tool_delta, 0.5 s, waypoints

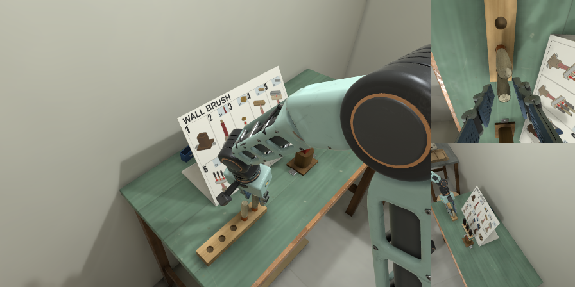R 80 660 476, 18 94 29, -85 0 53, 36. Base. Camera 751, -3 69 73, 100 5 0

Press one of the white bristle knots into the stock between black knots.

R501500503500500500474 B500500500
